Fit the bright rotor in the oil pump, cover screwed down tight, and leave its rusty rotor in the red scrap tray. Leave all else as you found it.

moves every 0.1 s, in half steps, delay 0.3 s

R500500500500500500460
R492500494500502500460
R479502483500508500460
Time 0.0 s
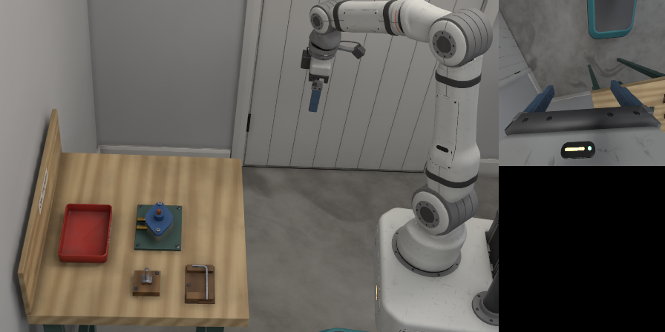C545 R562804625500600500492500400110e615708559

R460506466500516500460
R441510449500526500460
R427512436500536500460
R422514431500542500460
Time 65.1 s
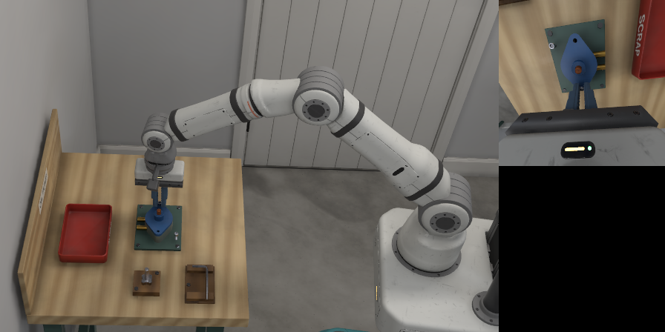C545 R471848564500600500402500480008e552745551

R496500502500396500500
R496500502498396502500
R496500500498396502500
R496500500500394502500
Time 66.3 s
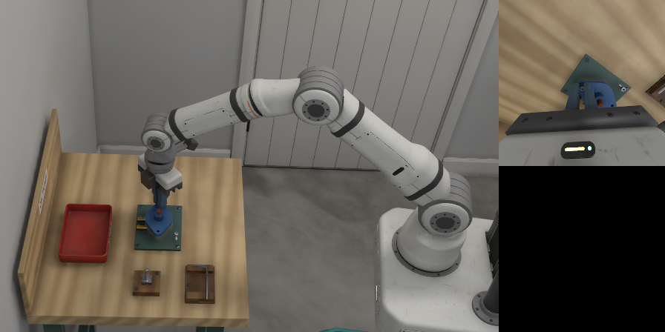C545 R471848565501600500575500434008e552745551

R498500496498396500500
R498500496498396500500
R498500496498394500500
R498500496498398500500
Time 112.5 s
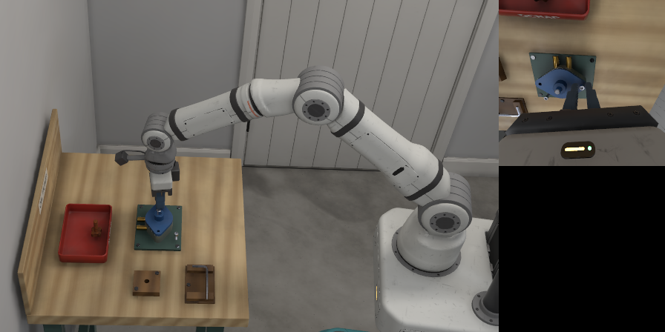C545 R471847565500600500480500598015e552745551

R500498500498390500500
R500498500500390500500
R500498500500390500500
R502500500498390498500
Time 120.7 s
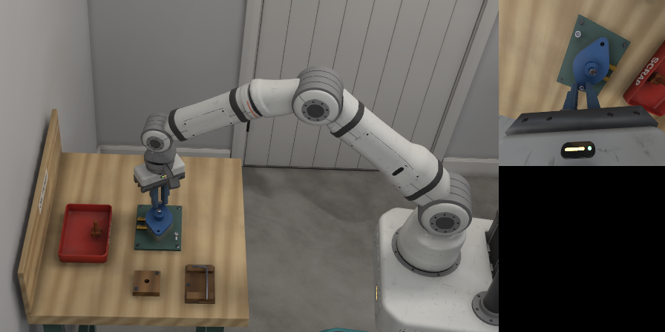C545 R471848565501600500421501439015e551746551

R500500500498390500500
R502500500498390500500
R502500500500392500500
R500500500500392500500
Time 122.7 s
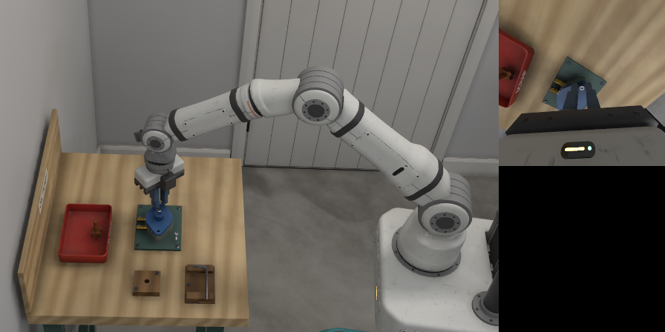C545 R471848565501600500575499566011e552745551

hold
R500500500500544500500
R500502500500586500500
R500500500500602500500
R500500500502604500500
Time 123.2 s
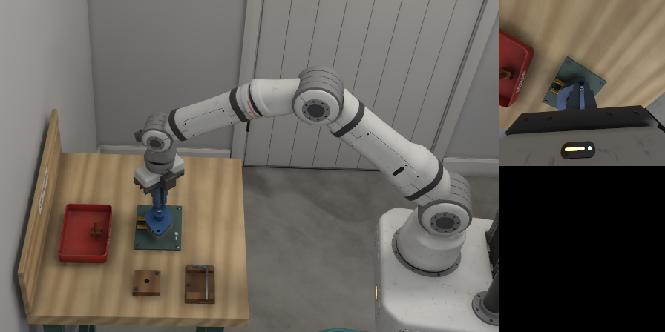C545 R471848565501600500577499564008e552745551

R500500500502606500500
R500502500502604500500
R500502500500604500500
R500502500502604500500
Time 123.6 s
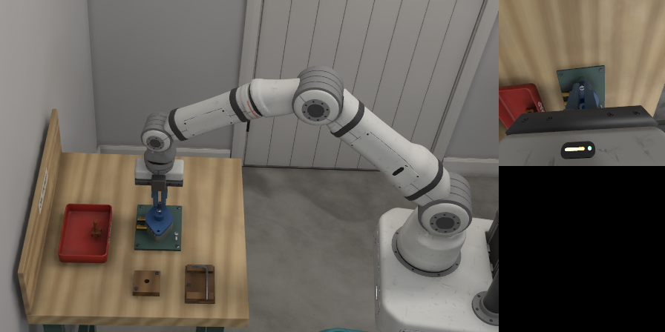C545 R471848565501600500600499493008e552745551

R500502500502604500500
R500500500502604500500
R500500500500606502500
R500500500500606502500
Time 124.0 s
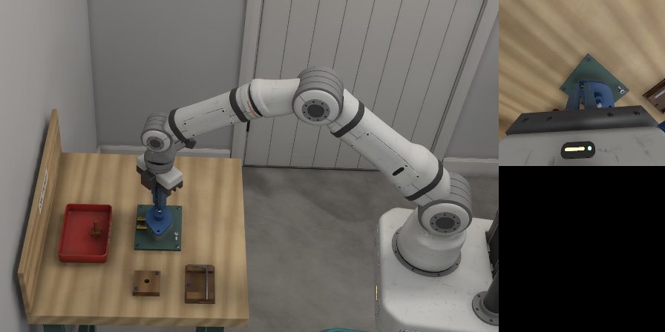C545 R471848565501600501567500426008e551745551

R500500500500604500500
R500500500500604500500
R500500500502604500500
R500500500502604500500
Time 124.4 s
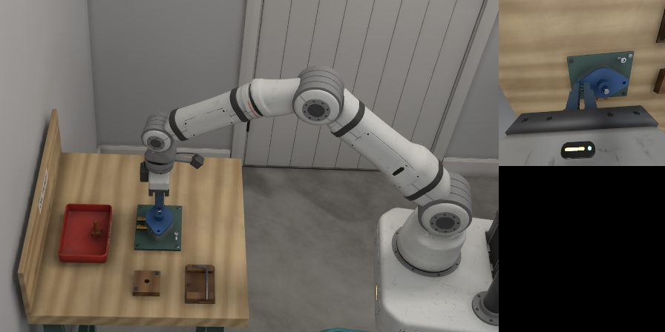C545 R471848565500600500496500400008e552745551

R500500500502606500500
R500502500500606500500
R500500500500604500500
R500500500502604500500
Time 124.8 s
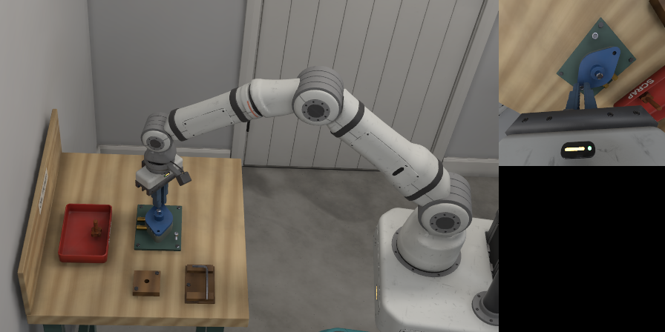C545 R471848565501600500428501431008e552745551

R500500500502604500500
R500500500502604502500
R500502500502606502500
R500502500502606500500
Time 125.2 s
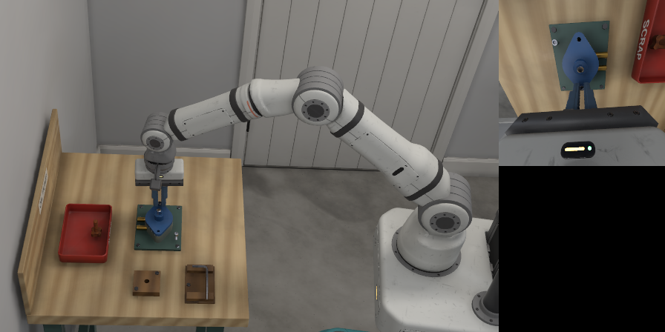C545 R471848565501600500400501500008e551746551

R500500500500604500500
R500500500500600500500
R500500500500580500500
R500500500500558500500
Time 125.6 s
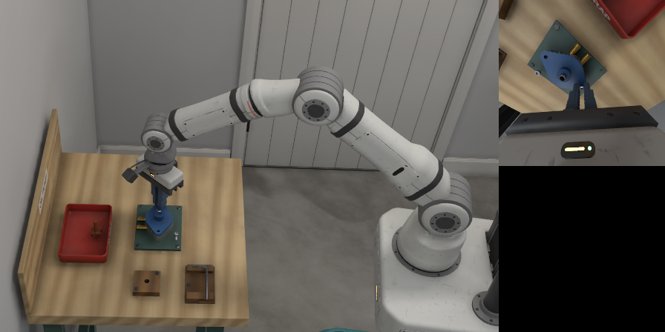C545 R471848565501600500429500570008e551745551

R500500500502536500500
R500500500502520500510
R500500500500510500507
hold
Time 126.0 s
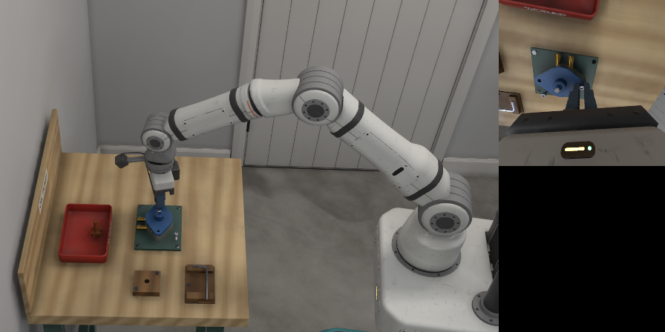C545 R471848565501600500475500597008e551746551

hold
R500500500500492502500
R500500498500454500500
R502500500500414500500
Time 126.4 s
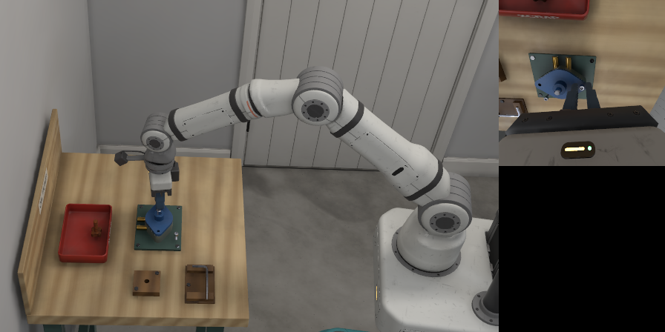C545 R471848565501600500481500598015e551746551

R500500500500394500500
R500498500498392500500
R500498500498392500500
R502500500500390500500
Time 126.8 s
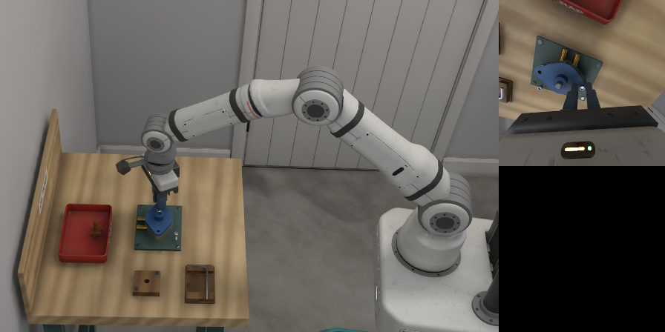C545 R471848565500600500442500582015e551745551

R502500500500390500500
R500500500500390498500
R500500500498392498500
R500500500498390500500
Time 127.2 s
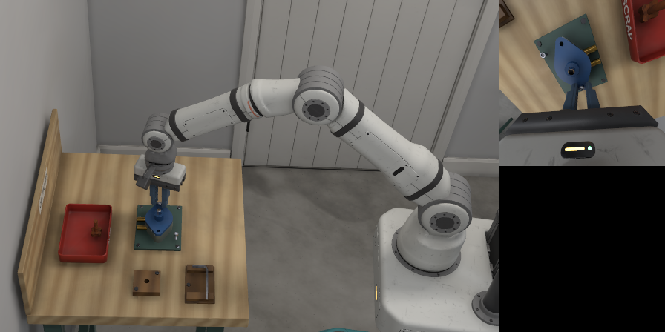C545 R471848565500600500401500515015e552745551

R500498500498390500500
R500498500500390500500
R500500500500392500500
R500500500500392500500
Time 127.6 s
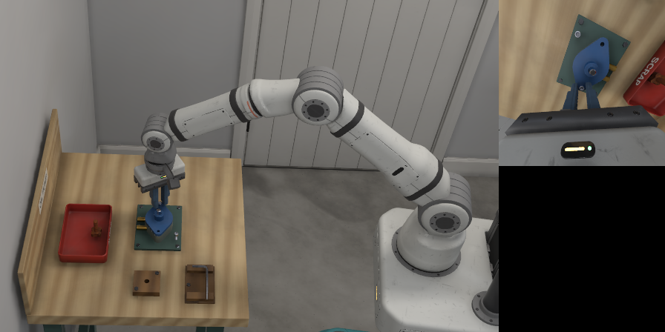C545 R471848565500600500421500439015e552745551

R500500500498390500500
R500500500498390500500
R502500500500390500500
R502498500500390500500
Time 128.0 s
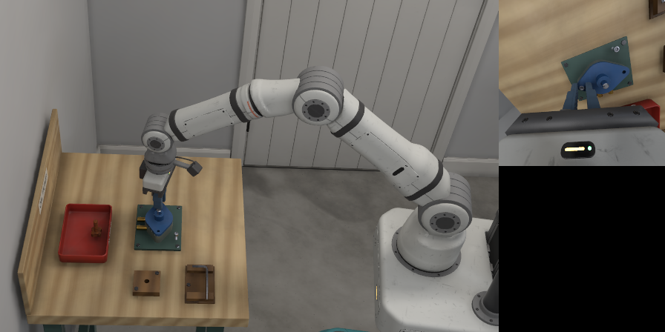C545 R471848565500600500488500401015e552745551

R500498500500390500500
R500500500500392500500
R500500500500392500500
R500498500500390498500
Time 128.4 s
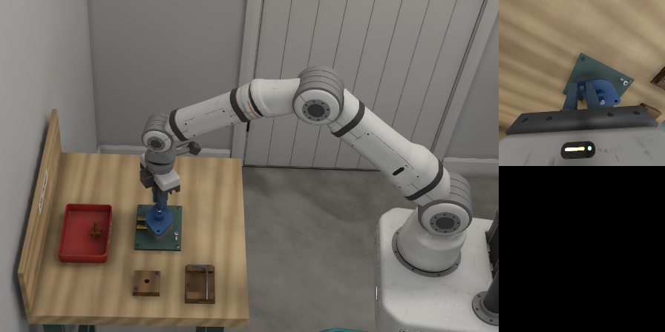C545 R471848565500600500564500423015e552745551

R500498500500390498500
R500500500498390500500
R502500500498390500500
R502500500500398500500
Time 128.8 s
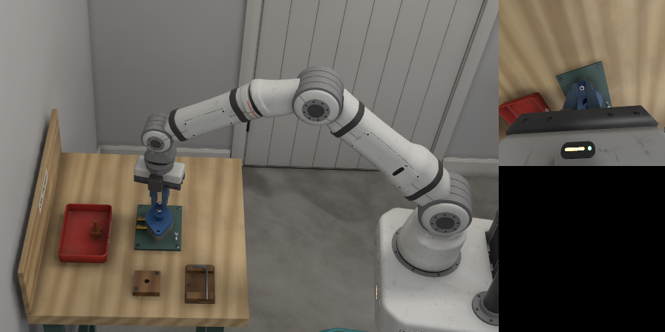C545 R471848565501600501600499493015e552745551

R500500498500436500500
R500500500500476500500
hold
R500500500500500500485
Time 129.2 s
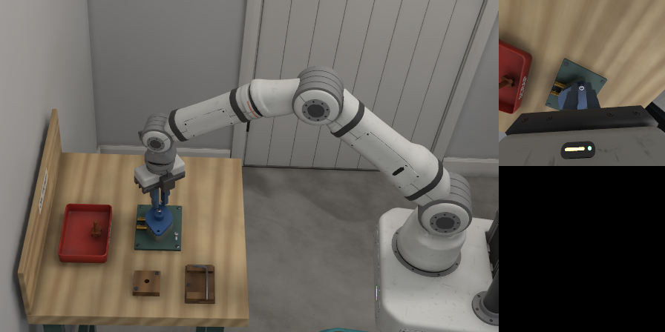C545 R471848565501600501578499563015e552745551

hold
R500498500
hold
hold
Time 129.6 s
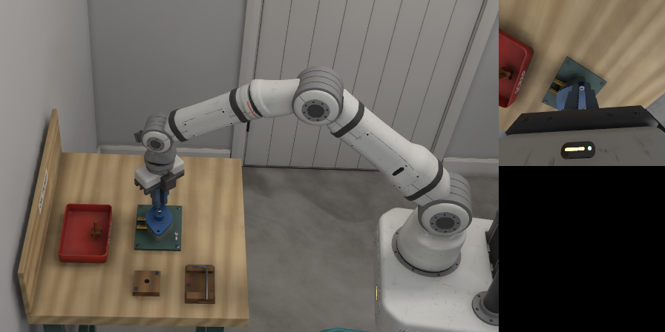C545 R471848565501600501575499566010e551745551

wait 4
R500496500
hold
hold
R500496500500544502500
R500496500500586502500
R500496500500604500500
R500496500500604500500
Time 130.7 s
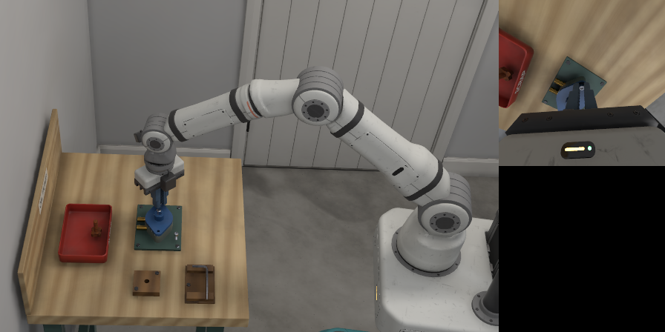C545 R471848565501600500577499564008e551745551

R500496500502604500500
R500496500502604500500
R500496500502604500500
R502496500500604500500
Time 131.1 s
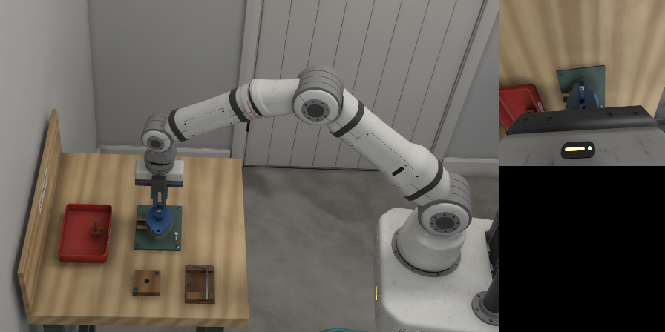C545 R471848565500600500600500494008e552745551

R502496500500606502500
R502496500502606500500
R502496500502604500500
R502496500500604500500
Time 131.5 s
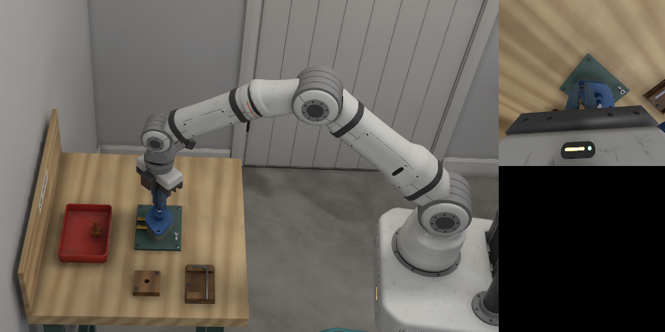C545 R471848565500600500567500426008e551746551

R502496500500604500500
R502496500500604500500
R502496500500606500500
R502496500502606500500
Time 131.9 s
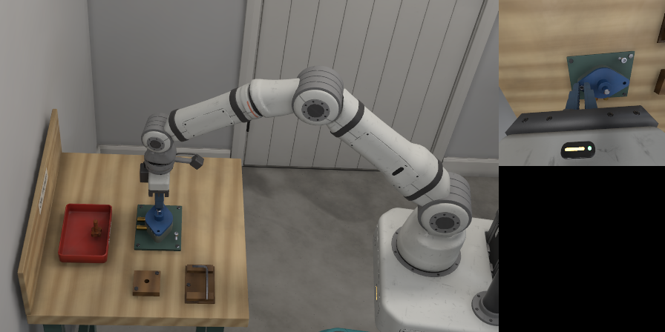C545 R471848565500600500497500400008e552745551

R502496498502604500500
R502498498500604500500
R502496498500604500500
R502496498500604500500
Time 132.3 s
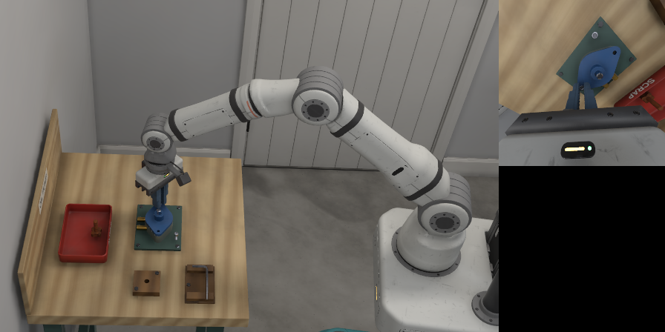C545 R471848565500600501428501431008e552745551

R500496498500604500500
R500498498502606500500
R500498498502606502500
R500498498500604502500
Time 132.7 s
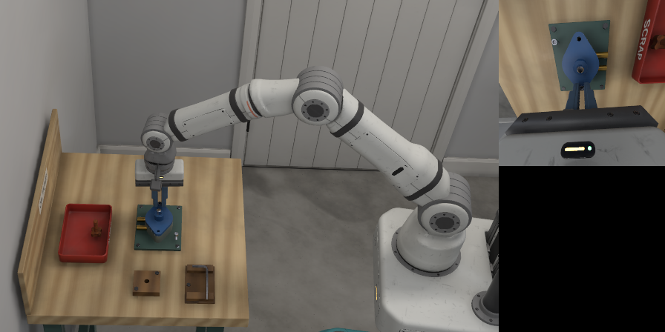C545 R471848565501600500400501500008e551745551

R500498498500604502500
R500498498500600500500
R500496500500580500500
R500496500500558500500
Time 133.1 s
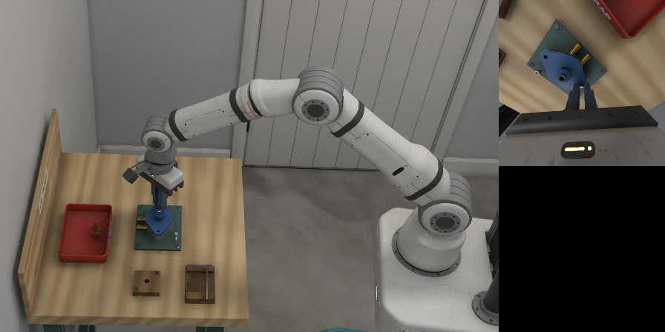C545 R471848565500600500429500570008e551745551

R500496500500536500500
R500496500502522500510
R500496500502510500507
hold
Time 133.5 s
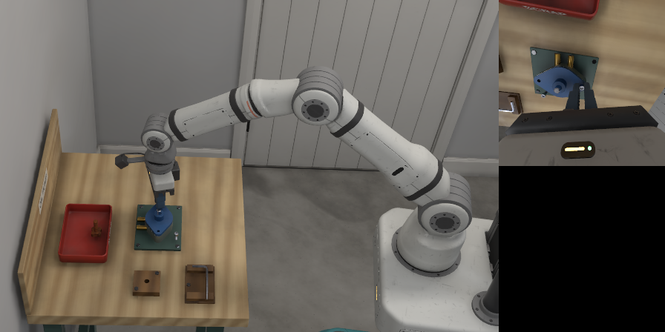C545 R471848565501600500474500597008e551746551

hold
hold
hold
hold
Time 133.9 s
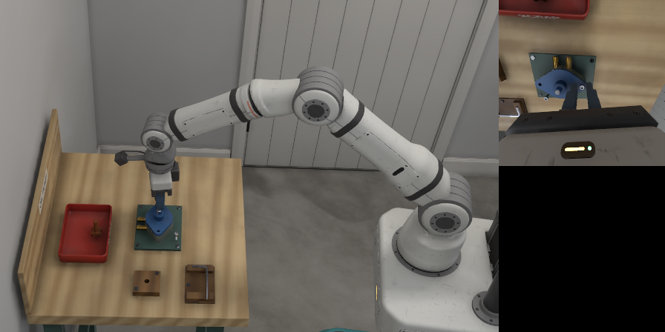C545 R471848565501600501481500598015e552745551

hold
hold
hold
R500502500
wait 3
R502484500
R502470500500496502500
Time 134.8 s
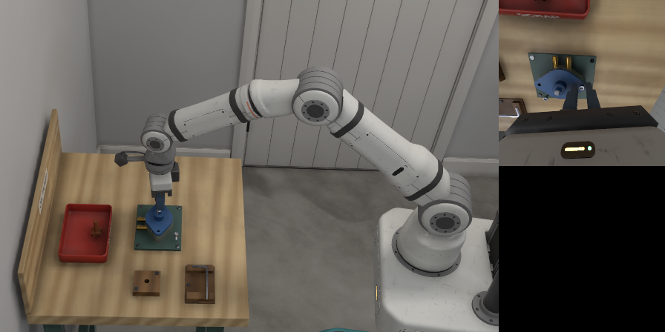C545 R471848565501600501481500598015e551746551

R502464498498472502500
R502468496498444500500
R504476492500422498500
R507486486500412500500
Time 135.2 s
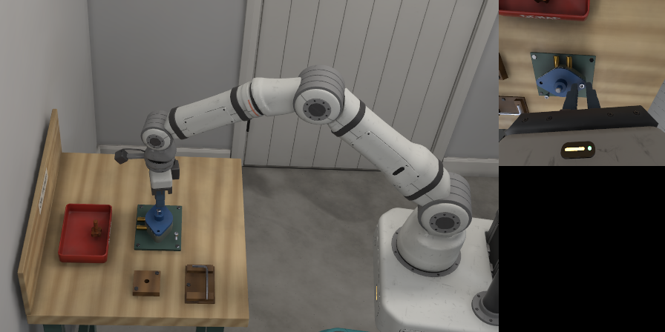C545 R471845565500600501479499598015e553744551

R509492484500410500500
R509494486500410500500
R509496486500410500500
R509498486498408500500
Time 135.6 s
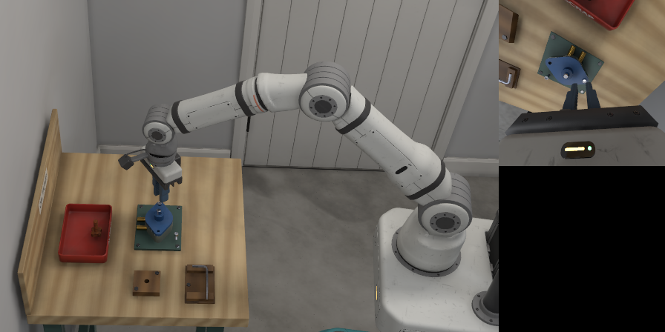C545 R472840563500600500434500575015e555741550

R509498486498408500500
R509500488500410500500
R507500488500410500500
R507498488500408500500
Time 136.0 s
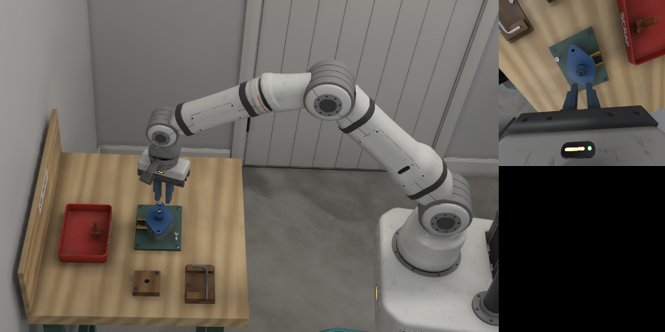C545 R474839560500600500402500518015e556739549

R507500488500408498500
R509500488500410498500
R509500488500410500500
R507498488498408500500
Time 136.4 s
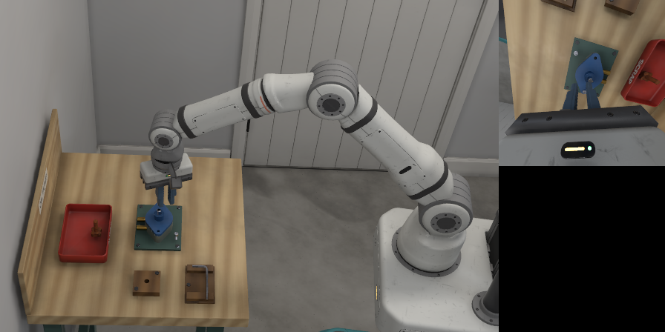C545 R476839558499600500412500452015e557738547

R507498488498408500500
R507500488500410500500
R509500488500410500500
R509498486500408500500
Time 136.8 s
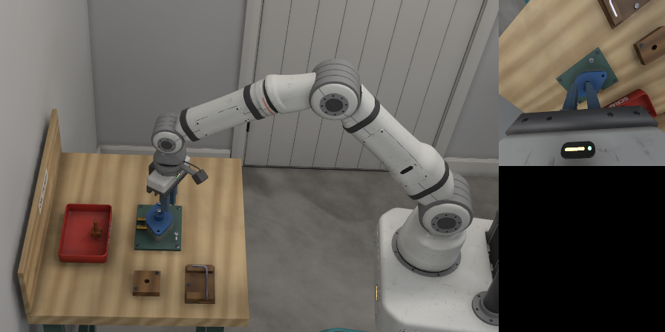C545 R477839555500600500469500405015e558737546

R507500488500408500500
R507500488500410500500
R509500488500410500500
R509498488500408500500
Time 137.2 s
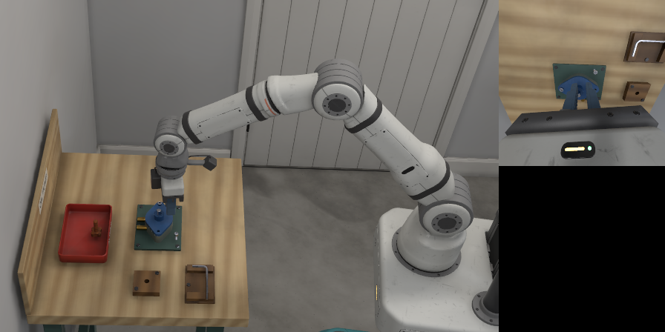C545 R479839553500600500527500404015e559736545

R509498486500408500500
R509500486500410500500
R509502486500410500500
R509504486500408500500
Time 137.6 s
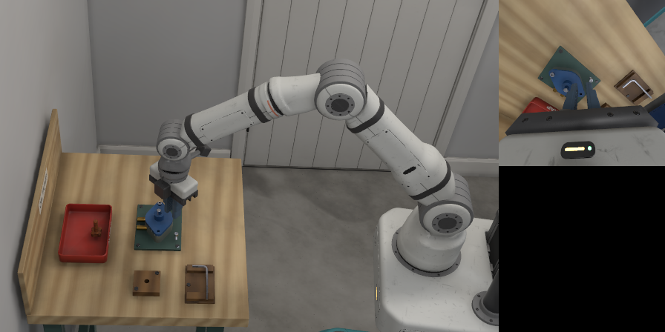C545 R480839550500600500581500441015e560734544

R509508486500408500500
R509514486500412500500
R504522492500424500500
R502530496500438498500
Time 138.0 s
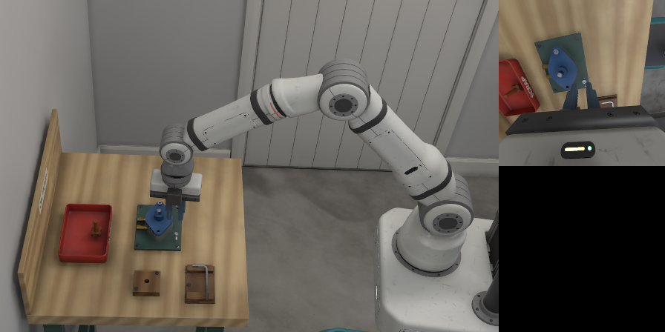C545 R482840547500600500600500504015e561733542

R502532500500464498500
R500528500
R502516500
hold
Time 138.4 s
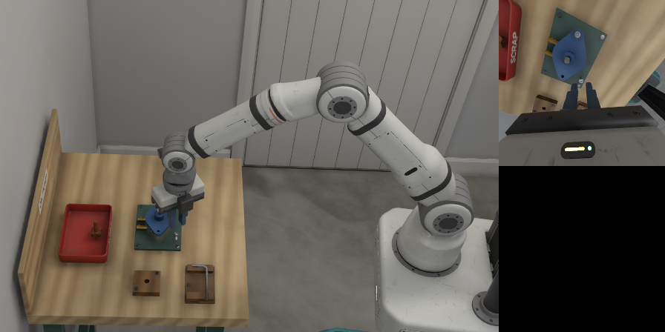C545 R483844545500600500582500557015e560735541

hold
hold
hold
R498508498498500500500
